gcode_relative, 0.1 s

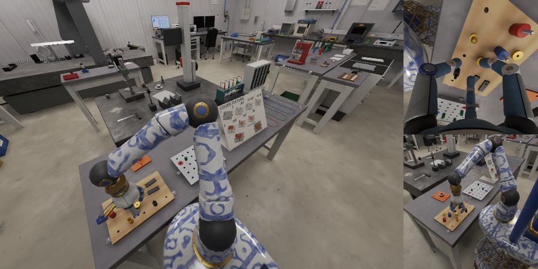R 340 187 89, 0 -1 -100, 100 -4 0, 39, tips 0 -28 146, 24 13 146, -24 14 147. Base. Camera 5 100 685, 57 -45 -68, -62 -79 0

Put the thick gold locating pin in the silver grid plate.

G91 G1 X-3.4 Y10.9 Z-7.1 A0.0 B0.0 C0.0 S40.1
